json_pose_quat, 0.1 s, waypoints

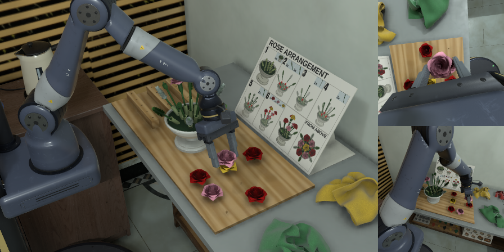R 455 -337 984, 3 -35 -94, -98 -19 4, 60. Base. Camera -77 -1223 1841, 35 73 -58, 88 -47 -6
{"arm": {"position": [0.455, -0.337, 0.984], "rotation": [0.129, 0.760, -0.625, 0.125], "gripper": 0.060}, "base": [0.000, 0.000, 0.000]}

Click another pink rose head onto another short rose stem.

{"arm": {"position": [0.488, -0.294, 1.028], "rotation": [0.100, 0.829, -0.540, 0.106], "gripper": 0.050}}
